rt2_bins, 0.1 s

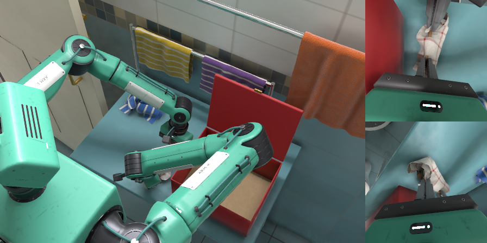R 421 -30 51, 40 0 -92, 50 83 22, 2. L 515 -37 52, -32 0 -95, 7 100 -2, 7. Base. Camera -87 -480 1328, 48 31 -82, 53 -85 -1

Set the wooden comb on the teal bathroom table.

0 128 128 128 128 128 128 244 130 128 128 128 128 128 244 128 128 128
